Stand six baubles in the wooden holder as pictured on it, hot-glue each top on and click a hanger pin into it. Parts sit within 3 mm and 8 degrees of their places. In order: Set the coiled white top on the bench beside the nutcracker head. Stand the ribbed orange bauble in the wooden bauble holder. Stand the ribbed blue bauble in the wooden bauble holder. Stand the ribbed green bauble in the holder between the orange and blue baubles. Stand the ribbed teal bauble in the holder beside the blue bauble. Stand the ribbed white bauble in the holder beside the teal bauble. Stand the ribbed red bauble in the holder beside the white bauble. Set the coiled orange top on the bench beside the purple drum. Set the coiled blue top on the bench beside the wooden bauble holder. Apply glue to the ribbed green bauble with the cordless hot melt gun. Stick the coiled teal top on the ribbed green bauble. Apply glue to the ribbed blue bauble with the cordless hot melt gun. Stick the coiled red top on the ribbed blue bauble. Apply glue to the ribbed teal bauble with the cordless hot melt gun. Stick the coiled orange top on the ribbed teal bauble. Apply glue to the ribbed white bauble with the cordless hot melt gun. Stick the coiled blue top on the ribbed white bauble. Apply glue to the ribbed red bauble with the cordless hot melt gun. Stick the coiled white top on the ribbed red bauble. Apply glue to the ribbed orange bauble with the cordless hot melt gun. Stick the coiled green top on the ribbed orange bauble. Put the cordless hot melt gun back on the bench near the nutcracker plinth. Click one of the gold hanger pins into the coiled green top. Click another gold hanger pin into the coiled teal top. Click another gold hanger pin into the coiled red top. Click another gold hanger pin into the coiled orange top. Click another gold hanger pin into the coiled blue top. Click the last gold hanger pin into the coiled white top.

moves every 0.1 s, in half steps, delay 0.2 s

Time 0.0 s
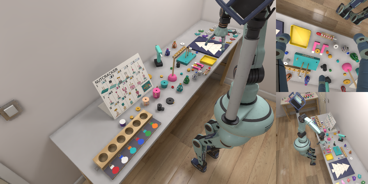C545 R643680552500600500422500438142t500418647i571541647m429541647e640576476

hold
B501498501
B503494503
B507489507
B511484510
B514479513
B517474516
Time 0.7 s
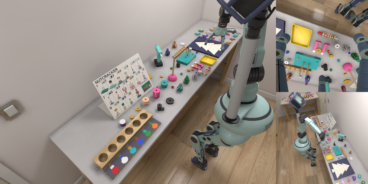C545 R643680554500600501423500437142t500418647i571541647m429541647e641576478

B519470519
B521467520
B522465521
B523465522
B523465523
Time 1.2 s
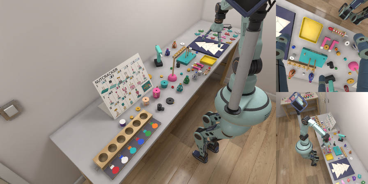C545 R641680573500600501427500431142t500418647i571541647m429541647e644576494

B523465522
B522467521
B521468520
B518472517
B515476515
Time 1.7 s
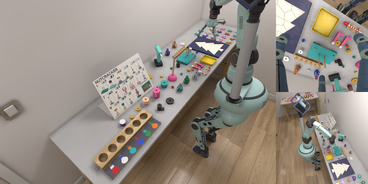C545 R638680594500600500433500426142t500418647i571541647m429541647e647576516

B512480513
B509486509
B506491505
hold
hold
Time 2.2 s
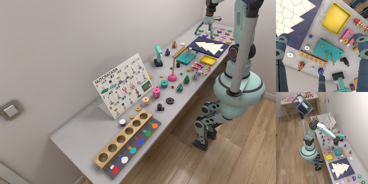C545 R635680606500600500437500423142t500418647i571541647m429541647e648576530

hold
hold
hold
R469502514t500504500i496498500m504498500
R437506526500498500500t500512500i490494500m510494500
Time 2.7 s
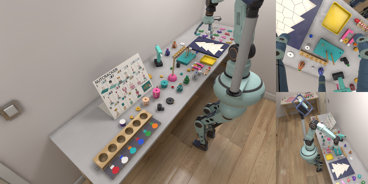C545 R635680606500600500437500422142t500418647i571541647m429541647e648576531

R409508537500496500500i490494500m510494500
R393510546500496500500t500510499i491495499m509495499
R384510550500496500500t500506500i491495500m509495500
R380512550501494502500t500505500i490495500m510495500
R378512551501494502500t500505500i490494500m510494500
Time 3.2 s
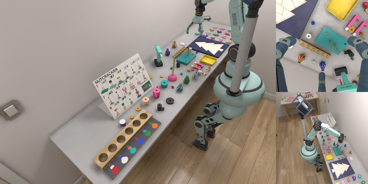C545 R614682615501600500439500421119t500432647i558534647m442534647e642580540

R381516549501496502500t500507500i490494500m510494500
R384524550501496502500t500508500i490494500m510494500
R384538550501496502500t500508500i490494500m510494500
R393558546501496502500t500508500i490494500m510494500
R407578538501494502500t500508500i490494500m510494500
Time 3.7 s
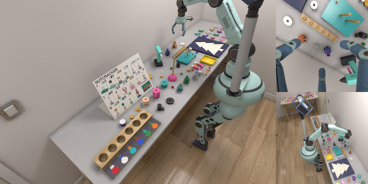C545 R584686627501600500442500418093t500441647i545526647m455526647e626596555

R438602527t500509500i489494500m511494500
R466616517501496502500t500511500i489494500m511494500
R487616509502496504500t500512500i489494500m511494500
R496610502501496502500t500512500i490494500m510494500
R500582500501496502500t500512500i495497500m505497500
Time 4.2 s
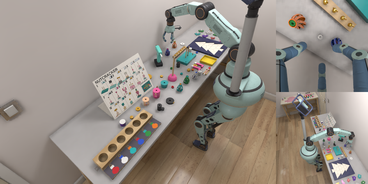C545 R563712635501600500446500416057t500456647i528517647m472517647e611620568

R502558499t500513500i496498500m504498500
R503530501t500504500i498498499m502498499
Rt500506498i490494496m510494496
R500500500t500504500i499500500m501500500
Rt500507498i494497497m506497497
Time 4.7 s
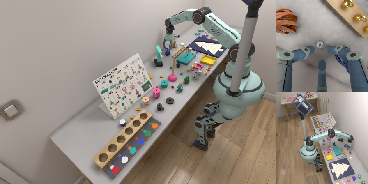C545 R563729635500600500448500415034t500472647i520512647m480512647e609629571

R503498501t500511496i490494495m510494495
R509494504t500500501i504502501m496502501
R517492507t500497502
R514494506
hold
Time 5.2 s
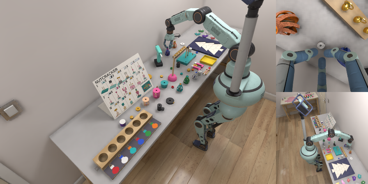C545 R564728636500600500448500415014t500481644i511507643m489507643e609629571

hold
hold
R500524500
R500546500
R500550500
R500536500
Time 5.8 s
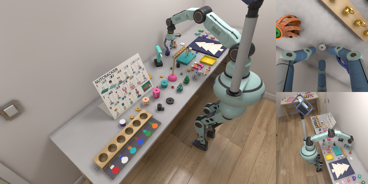C545 R565729637500600500448500415031t500476647i520512646m480512646e610629572

R500518500502500499500
R500506500
hold
hold
Rt500505500i496498500m504498500
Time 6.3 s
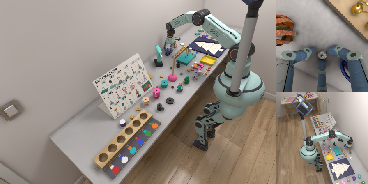C545 R565737637500600501448501415031t500476647i520512646m480512646e609633573

hold
Rt500505500
Rt500505500i496498500m504498500
Rt500505500i496498500m504498500
Rt500505500i496498500m504498500
